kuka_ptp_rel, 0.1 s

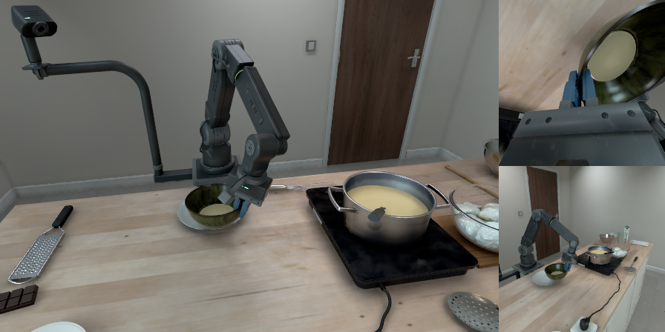R joints -16 24 102 -13 66 -127, 409 32 96, -14 -25 -96, -48 -83 28, 7. Camera 1042 -46 546, -88 14 -46, 17 99 -2

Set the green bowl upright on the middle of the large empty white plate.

PTP_REL {A1 -0.55, A2 -2.83, A3 4.58, A4 -0.04, A5 -1.61, A6 0.90}
GRIP(0.0)
